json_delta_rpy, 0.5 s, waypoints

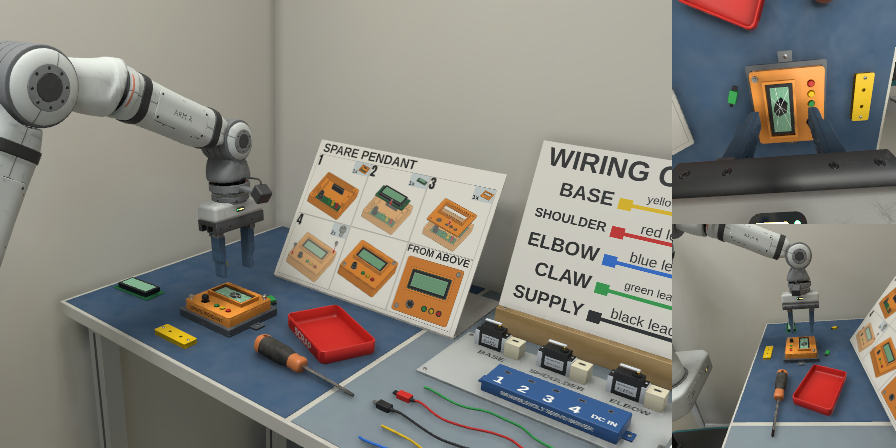R 592 -15 100, -1 -6 -100, -100 9 0, 52. Camera -247 -787 566, 79 52 -32, 56 -83 2

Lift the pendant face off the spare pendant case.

{"arm": {"position": {"x": 6.8, "y": 13.2, "z": -0.7}, "rotation": {"roll": 3.4, "pitch": -0.8, "yaw": 0.0}}}
